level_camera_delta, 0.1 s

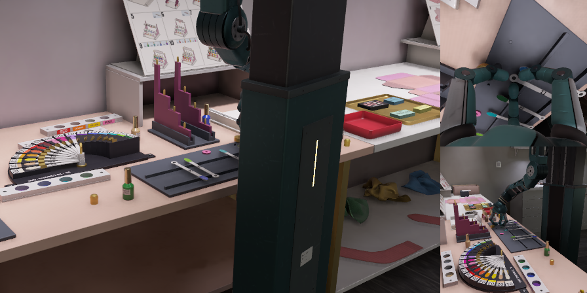R 115 549 1591, 3 100 9, 63 5 -78, 20, tips 0 -18 136, 16 9 137, -16 9 137. Base. Camera 564, 1 33 94, 100 -4 0

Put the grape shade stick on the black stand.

R500500500500500500496t500503500i497499500m503498500 B500500500
